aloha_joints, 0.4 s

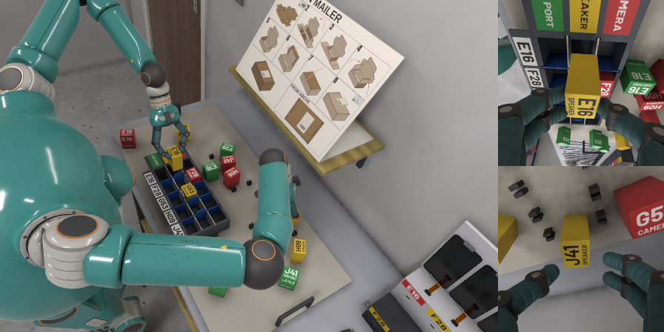R joints 85 54 -75 92 63 -76 -12, 595 -204 101, 38 -12 -92, 30 95 0, 46, tips 0 -32 145, 12 31 146, -12 31 146. L joints 122 73 -121 130 -67 30 59, 353 111 147, 0 -47 -88, 100 0 0, 28, tips 0 23 145, 12 -21 147, -12 -22 146. Torso joints 471. Base. Camera 92 -623 990, 40 52 -76, 85 -51 10
[2.121, 1.275, -2.113, 2.265, -1.168, 0.530, 1.028, 0.22, 0.000, 0.023, 0.145, 0.012, -0.021, 0.147, -0.012, -0.022, 0.146, 1.479, 0.936, -1.302, 1.603, 1.104, -1.328, -0.208, 0.36, 0.000, -0.032, 0.145, 0.012, 0.031, 0.146, -0.012, 0.031, 0.146, 0.471, 0.000, 0.000, 0.000]

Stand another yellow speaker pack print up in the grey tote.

[2.125, 1.272, -2.117, 2.266, -1.176, 0.529, 1.037, 0.10, 0.000, 0.010, 0.141, 0.012, -0.011, 0.144, -0.012, -0.012, 0.144, 1.475, 0.936, -1.302, 1.600, 1.094, -1.320, -0.207, 0.36, 0.000, -0.031, 0.145, 0.012, 0.031, 0.146, -0.012, 0.031, 0.146, 0.471, 0.000, 0.000, 0.000]
